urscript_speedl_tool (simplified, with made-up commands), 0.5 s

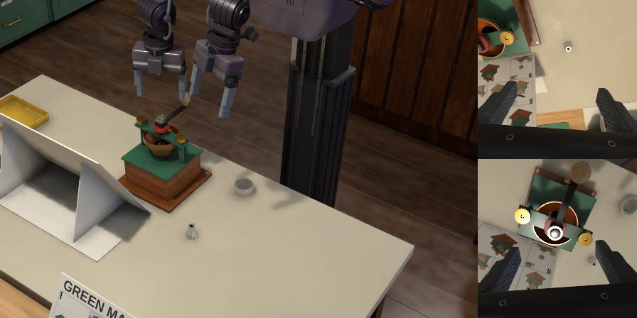R -154 926 1371, 1 100 0, 99 -1 -14, 89. L -38 866 1254, -19 97 -16, 63 0 -78, 94. Base. Camera 1200, 2 63 77, 100 -3 0

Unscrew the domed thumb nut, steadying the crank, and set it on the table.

right: speedl(in_tool([-0.003, -0.004, 0.079, 0.01, 0.01, 0.10]), a=5)
right: rq_move(159)
left: speedl(in_tool([0.113, -0.115, 0.065, 0.36, -0.93, 0.61]), a=5)
left: rq_move(130)
set_base([0.000, 0.000, 0.000])
